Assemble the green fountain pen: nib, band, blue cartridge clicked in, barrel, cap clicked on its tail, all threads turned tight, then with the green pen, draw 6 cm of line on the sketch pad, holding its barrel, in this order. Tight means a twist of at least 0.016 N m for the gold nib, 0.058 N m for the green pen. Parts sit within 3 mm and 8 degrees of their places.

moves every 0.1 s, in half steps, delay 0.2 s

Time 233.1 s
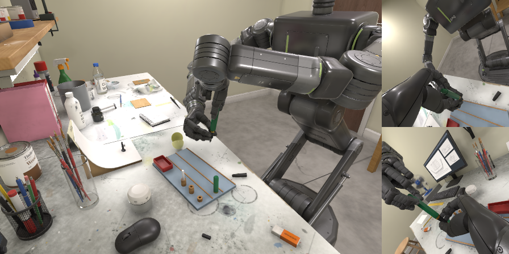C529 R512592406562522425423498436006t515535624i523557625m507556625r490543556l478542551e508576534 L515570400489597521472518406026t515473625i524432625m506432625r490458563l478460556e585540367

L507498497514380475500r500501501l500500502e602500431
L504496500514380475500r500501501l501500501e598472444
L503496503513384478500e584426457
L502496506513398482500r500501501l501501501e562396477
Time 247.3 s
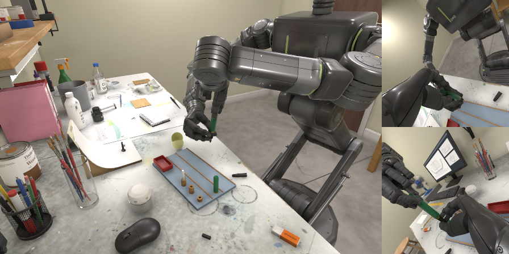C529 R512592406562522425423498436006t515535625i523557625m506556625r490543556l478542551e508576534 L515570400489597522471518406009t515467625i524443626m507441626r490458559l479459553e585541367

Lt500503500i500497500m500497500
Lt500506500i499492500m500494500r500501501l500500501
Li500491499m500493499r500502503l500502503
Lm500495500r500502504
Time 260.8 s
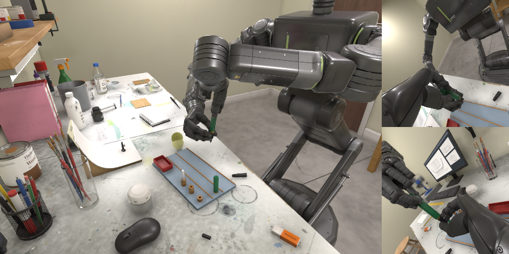C529 R512592405564522427425498434006t515535624i522556625m507555624r490543556l478542551e509577534 L515570400489597521471518406008t516465625i524442626m506441626r490457556l478458551e585536367

R499498496503464492500
R500498496502464493500t503531486m498488494
R500496494502464493500
R500498494504466494500
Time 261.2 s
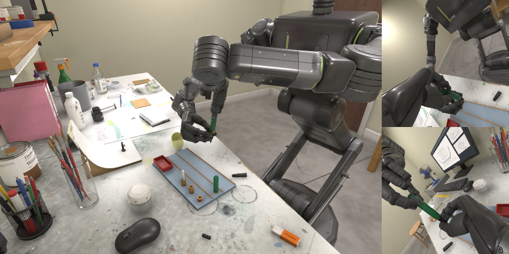C529 R512592405580520443441503419006t515535625i523556625m507555625r490543556l478542551e513585527 L515570400489597521471517406008t517465625i524442626m506442626r490457556l478458551e585536367

R500498494504466494500
R502498495504466494500 Lt494487496i498508497
R502498495503464492500
R502498493504464494500
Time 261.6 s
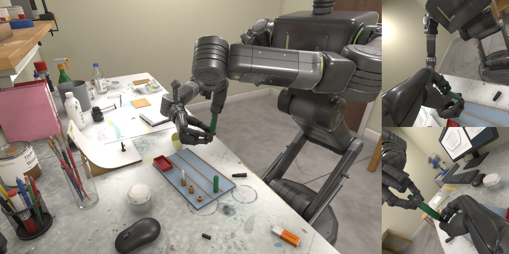C529 R511592405591517462461507408006t514535625i523556625m505555624r490543556l478542551e512585516 L515570400489597521471517406007t517464625i524442626m506443626r490457556l478458551e585536367

R500498496502472495500 Li498510496
R501496497501484497500
R503496501
hold
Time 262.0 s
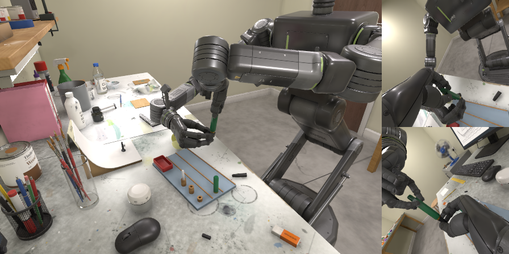C529 R511592404597514482480510402006t514535625i522556625m505555624r490543556l478542551e511581503 L515570400489597521471518406006t517463625i524441626m506443625r490457556l478458551e585536367

hold
hold
hold
Rt501516495i499494498m500494498
Rt499500500i500499500m500499500
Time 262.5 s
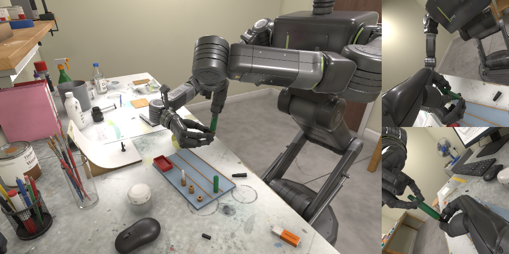C529 R512592404598514483481510402006t514535625i522556625m505555624r490543556l478542551e511580502 L515570400489597521471518406006t517463625i524441626m506443625r490457556l478458551e585536367

Rt500499500i500501500m500501500
Rt500499500i500502500m500502500
Rt501499500i500503500m500503500 Lt497490496i498508497m501504498
Rt501498499i500503500m500503500 Lt500491497i498507498
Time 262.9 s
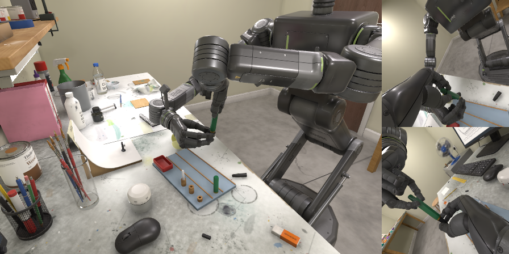C529 R512592404598514483481510402009t514532625i523556625m505555625r490543556l478542551e511580502 L515570400489597521471518406006t514464625i524442625m506442626r490457556l478458551e585536367

Rt501493499i500509500m500509500r500499504l501498502 Lt502491497
Rt500491499i501512500m501512500l500499502 Li498506498
Ri501509501r500498507l500499504
Rt500496500r500500504l500499503
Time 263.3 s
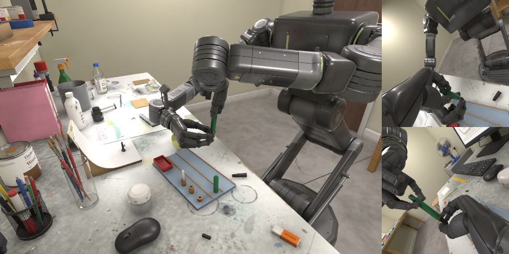C529 R512592404598514483482510402015t515530624i522561625m505560625r490543556l478542551e511580502 L515570400489597521471517406007t512464625i524443625m507441626r490457556l478458551e585536367

Rr500501503l501498505
Rm500501501r500500502l501499504 Lt503490497m500504498l501500501
Rt500498500i500503499m500503500r500500502l501499504
Rm500503500
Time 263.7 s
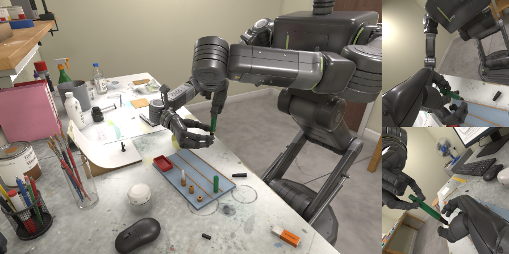C529 R512592404598514483482510402032t515523624i523570626m506570625r490542563l478540556e511580502 L515570400489597521471517406008t512465625i524443625m507441626r490457556l478458551e585536367

Ri500502500r500499501
hold
R496496501r500499501
R484496504
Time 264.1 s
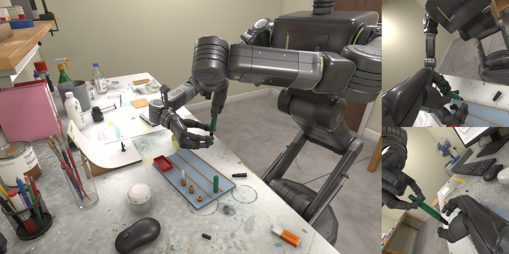C529 R512592404598514483482510402037t514521624i523573625m506573625r490542565l479539559e511580502 L515570400489597521471517406008t514465625i524442626m507442625r490457556l478458551e585536367

R471492507
R465488509 Lt503490498
R467482515501510502500
R479474523500528504500e489504573
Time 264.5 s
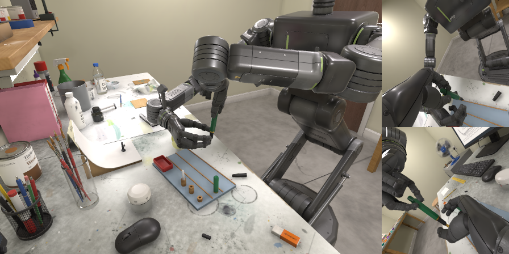C529 R509592405598514483482510402037t514521624i523572626m506573625r490541566l479539560e510579500 L515570400489597521471517406008t514465625i524442626m507442625r490457556l478458551e585536367

R489466532498544507500
R497460537497550510500
R499456537497552510500
R503454535497554508500
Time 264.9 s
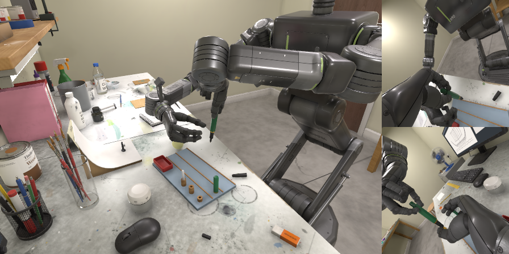C529 R503588408594516469467509406037t514521624i523572626m506573625r490541566l479539560e508579511 L515570400489597521471518406008t515464625i524442626m506442625r490457556l478458551e585536367

R504454533497554508500
R503456531497554510500e493440599
R504462526497542508500e487432573 Lt502489497e500492500
R504474516e491454538 Lt502489496
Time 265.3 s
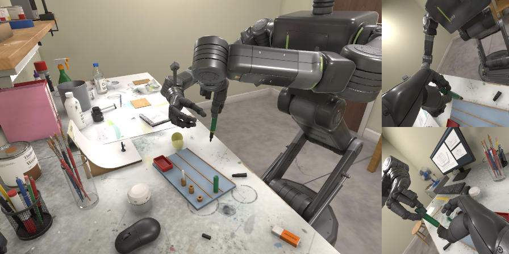C529 R502580414576521438436505423037t514521624i523572626m506573625r490541566l479539560e509577535 L515570400489597521471517406008t515464625i524442626m506442625r490457556l478458551e585536367

Li498508497m500504499l500500499
hold
hold
hold
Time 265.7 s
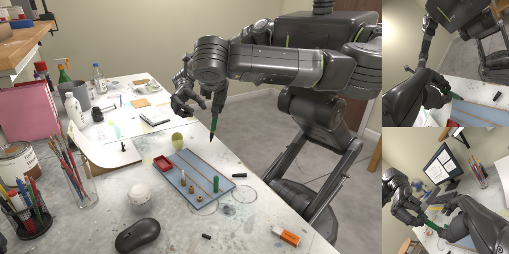C529 R502575417562522425423502436037t514521624i523572626m506573625r490541566l479539560e508568544 L515570400490597521471517406007t516464625i524441626m506442626r490457556l478458551e585535367

Lt501488496i498509497
Ri500502500
Rt500492502i500510502m500505502r500500504l500500501
Rt500481502i499521501m500516502r499501526l501498514
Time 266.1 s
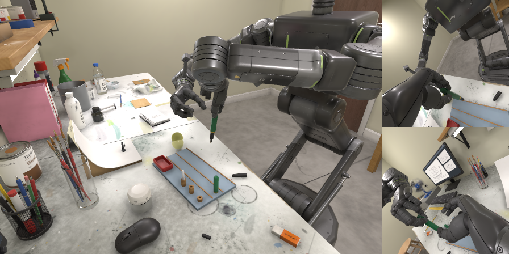C529 R502576417563522425423502436037t514521624i523572626m506573625r490541566l479539560e508568544 L515570400490597521471517406007t516464625i525442626m506442626r490457556l478458551e585535367

Rt501472500i498528499m499526501r498527551l499510538
Rt501475497m498526499r497556550l494540547
Ri498513497m498519498r499559529l491561530
Rr500536508l494552507
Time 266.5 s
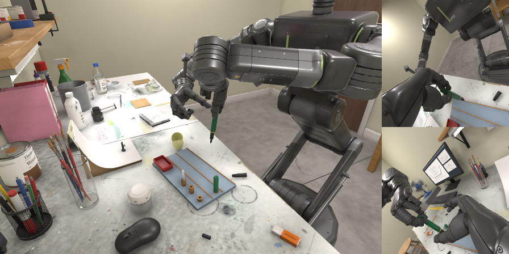C529 R502576416563522425423502436082t515499626i522598627m506593627r489550606l479540587e508568544 L515570400489597521471517406007t516464625i525441626m506442626r490457556l478458551e585535367

Rr500516498l499526495
Rr500510498l501512494 Lt500489497m500504498
hold
Rt500507501i500498501m500498500r500499500l500498501
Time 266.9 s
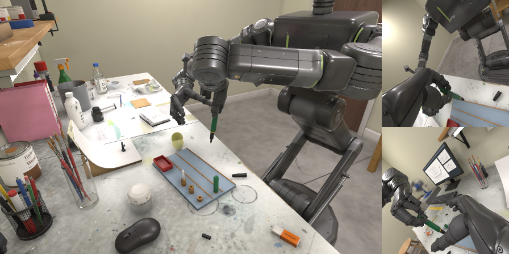C529 R502576416563522425423502436096t515488623i521604625m504606625r488601623l472599605e508568544 L515570400489597521471517406007t516464625i525441626m506442626r490457556l478458551e585535367

Rt500513502i500492501m500492500r500490500l500491504
Rt500516501i500488501m500488500r500488500l500490505
Rt500513500i500489500m500488500r500489500l500489503
Rt500511500i500491499m500488500r500488500l500488501
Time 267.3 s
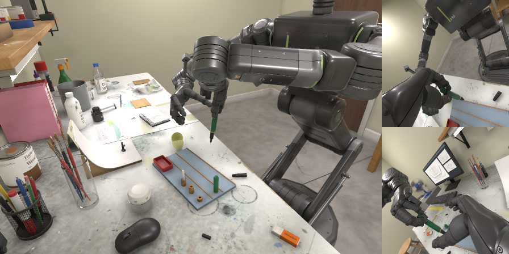C529 R502576416563522425423502436088t515497624i521599626m504602625r488599622l473594607e508568544 L515570400489597521471517406007t516464625i525442626m506442626r490457556l478458551e585535367

Rt500512500i500490500m500488500r500488500l500487500
Rt500514500i500489500m500488500r500488500l500489500
Rt500512500i500488500m500488500r500488500l500495500
Rt500508500i500489500m500488500r500489500l500496500
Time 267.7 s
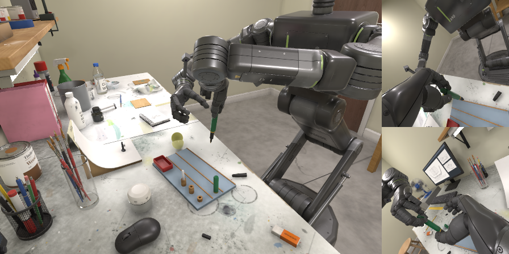C529 R502576416563522425423502436058t515512625i521585626m504586625r488584622l473579609e508568544 L515570400489597521471517406007t516464625i525442626m506442626r490457556l478458551e585535367

Rt500502500i500495500m500494500r500495500
Rt500502500i500495500m500495500r500496500
Ri500498500m500499500
Rt500508498i500494499m500498499
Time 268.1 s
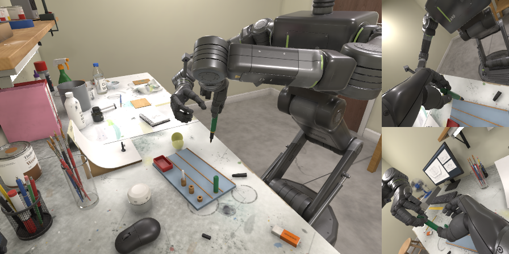C529 R502576416563522425423502436037t515522625i521574626m504574625r488573622l473574609e508568544 L515570400489597521471517406007t516464625i525442626m506442626r490457556l478458551e585535367

Rt500501500i500499500m500499500
Rt500499500m500498500
hold
R504498499m500499500
R510498492
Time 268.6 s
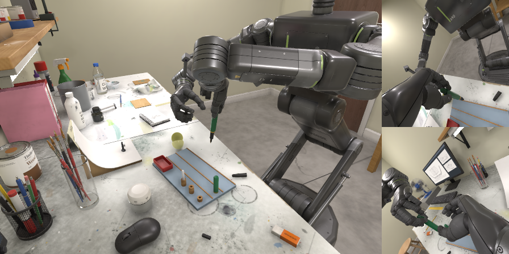C529 R502576416563522425423502436032t515524624i521571626m504571625r488571622l473573609e508568544 L515570400489597521471517406007t516464625i525442626m506442626r490457556l478458551e585535367

R516500485
R520502480
R519504478
R521504477
R521506477500502500500
